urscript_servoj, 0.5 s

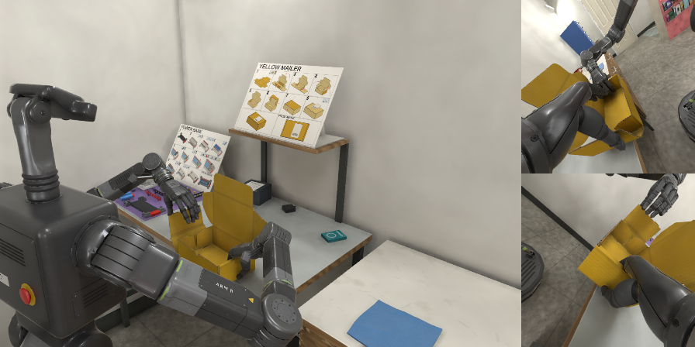R joints 41 49 -41 97 96 -69 -55, 440 -184 15, 3 15 -99, 12 98 15, 2, tips 18 44 121, 23 61 125, 4 60 124, -12 60 120, -28 59 109. L joints 58 29 -39 87 102 -87 -54, 458 68 137, -6 -28 -96, 18 94 -29, 96, tips 15 10 124, 21 -106 124, 4 -106 125, -12 -107 121, -28 -105 102. Torso joints 294. Base. Camera -376 -771 720, 80 50 -34, 53 -85 0
servoj([0.7148, 0.8579, -0.7213, 1.7014, 1.6696, -1.2083, -0.9585]) # right
rq_move(249) # right
set_thumb([0.018, 0.044, 0.121]) # right
set_index([0.023, 0.061, 0.125]) # right
set_middle([0.004, 0.060, 0.124]) # right
set_ring([-0.012, 0.060, 0.120]) # right
set_little([-0.028, 0.059, 0.109]) # right
servoj([1.0095, 0.4997, -0.6861, 1.5179, 1.7774, -1.5266, -0.9486]) # left
rq_move(0) # left
set_thumb([0.015, 0.010, 0.124]) # left
set_index([0.021, -0.106, 0.124]) # left
set_middle([0.004, -0.106, 0.125]) # left
set_ring([-0.012, -0.107, 0.121]) # left
set_little([-0.028, -0.105, 0.102]) # left
set_torso([0.294])
set_base([0.000, 0.000, 0.0000])

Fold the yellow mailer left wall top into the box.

servoj([0.6963, 0.8493, -0.7436, 1.6855, 1.6400, -1.1998, -0.9695]) # right
rq_move(255) # right
set_thumb([0.020, 0.067, 0.109]) # right
set_index([0.020, 0.042, 0.117]) # right
set_middle([0.004, 0.053, 0.121]) # right
set_ring([-0.012, 0.058, 0.120]) # right
set_little([-0.028, 0.058, 0.109]) # right
servoj([1.1739, 0.5198, -0.7060, 1.1047, 1.8051, -1.7482, -1.2802]) # left
set_thumb([0.015, 0.012, 0.123]) # left
set_index([0.022, -0.106, 0.124]) # left
set_middle([0.004, -0.107, 0.125]) # left
set_little([-0.028, -0.104, 0.103]) # left
set_torso([0.293])
set_base([0.000, 0.000, 0.0001])
